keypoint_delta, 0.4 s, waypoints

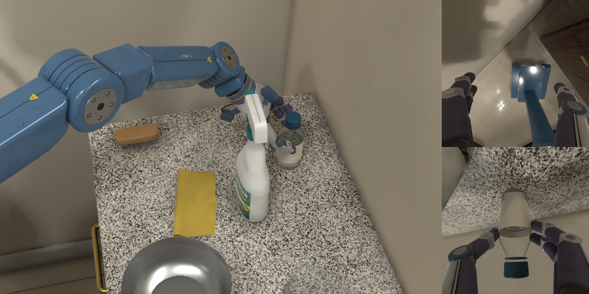R 143 957 841, 65 76 -6, 9 1 100, 49, tips 0 -34 146, 12 32 147, -12 32 147. L -622 856 937, 0 100 0, 84 0 -54, 126, tips 0 75 145, 12 -74 147, -12 -74 147. Camera 1045, 0 76 64, 100 0 0

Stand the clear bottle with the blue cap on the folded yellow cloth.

R500499500502501520498501482t500526491i500480495m500481495 L500500500500500500500500500
